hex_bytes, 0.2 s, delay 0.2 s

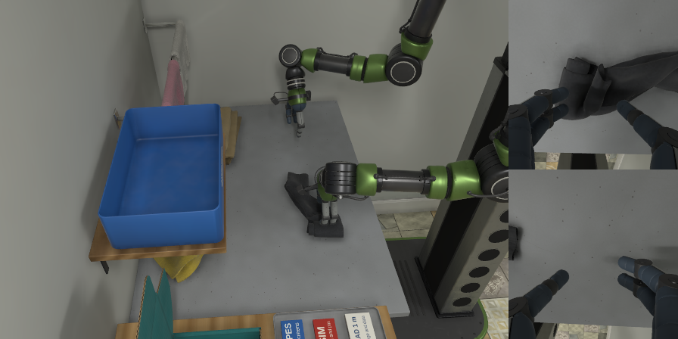R 114 909 1182, 0 100 0, -21 0 98, 60, tips 0 -39 145, 12 38 147, -12 37 146. L 168 928 817, -1 99 11, -14 -11 98, 58, tips 0 38 145, 12 -37 146, -12 -37 146. Base. Camera 1001, -2 68 73, 100 3 0

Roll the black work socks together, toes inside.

8008008008008008008648008008008008008008008008007F976F8517EA7F2886ADA8007E280080081C80080081C800800800800
